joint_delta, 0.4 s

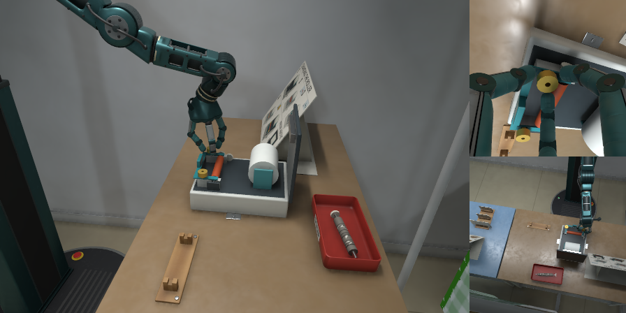R joints -12 43 31 11 -105 21, 535 114 889, 14 -2 -99, 98 -15 14, 33, tips 0 -25 153, 22 13 153, -21 12 152. Torso joints 819. Base. Camera 712 -728 1353, -11 86 -50, 99 14 2

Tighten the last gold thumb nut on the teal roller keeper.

R459501497230515003501t500500500i500500499m500500500 B500500500
